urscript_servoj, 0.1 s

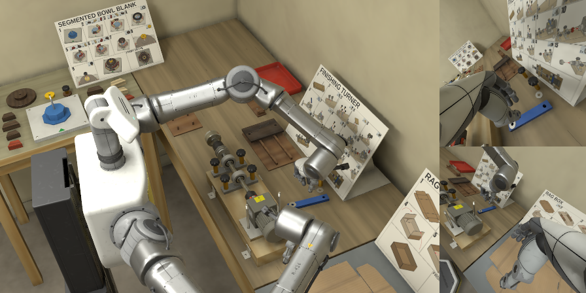R joints 55 91 -45 119 -80 62 -159, 476 -264 247, -22 12 -97, 89 43 -14, 89, tips 10 -2 134, 25 104 136, 6 104 135, -12 104 131. L joints 101 22 -114 64 -81 93 -33, 644 86 91, 0 3 -100, 3 -100 -3, 17, tips 16 -34 134, 26 -67 135, 7 -67 135, -11 -43 72. Torso joints 711. Base. Camera 127 -1173 1492, 14 73 -66, 96 -26 -9
servoj([0.9584, 1.5810, -0.7889, 2.0715, -1.3898, 1.0765, -2.7680]) # right
rq_move(36) # right
set_thumb([0.010, -0.002, 0.134]) # right
set_index([0.025, 0.104, 0.136]) # right
set_middle([0.006, 0.104, 0.135]) # right
set_ring([-0.012, 0.104, 0.131]) # right
servoj([1.7607, 0.3768, -1.9836, 1.1185, -1.4141, 1.6245, -0.5696]) # left
rq_move(213) # left
set_thumb([0.016, -0.034, 0.134]) # left
set_index([0.026, -0.067, 0.135]) # left
set_middle([0.007, -0.067, 0.135]) # left
set_ring([-0.011, -0.043, 0.072]) # left
set_torso([0.711])
set_base([0.000, 0.000, 0.0000])

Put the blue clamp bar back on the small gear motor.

set_middle([0.006, 0.105, 0.135]) # right
set_ring([-0.012, 0.105, 0.131]) # right
servoj([1.7304, 0.3613, -1.9948, 1.1074, -1.4361, 1.5965, -0.5719]) # left
rq_move(200) # left
set_thumb([0.016, -0.032, 0.134]) # left
set_index([0.026, -0.069, 0.135]) # left
set_middle([0.007, -0.069, 0.135]) # left
set_ring([-0.011, -0.043, 0.071]) # left
